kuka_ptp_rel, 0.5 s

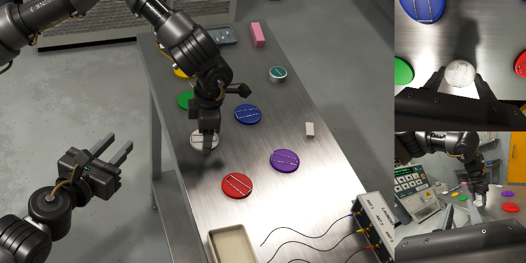R joints 83 4 -81 94 -14 1 -96, 473 260 158, -4 100 -9, 100 4 0, 33. L joints -48 140 25 84 -58 34 -20, 553 489 13, 0 0 -100, 56 -83 0, 68. Torso joints 556. Camera 922 -295 948, -31 61 -73, 87 50 5

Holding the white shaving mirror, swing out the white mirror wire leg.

R: PTP_REL {A1 0.00, A2 0.04, A3 0.01, A4 0.10, A5 0.01, A6 -0.05, A7 0.00}
L: PTP_REL {A1 4.37, A2 2.17, A3 -0.83, A4 -2.31, A5 -4.13, A6 4.98, A7 1.57}
L: GRIP(58.3)
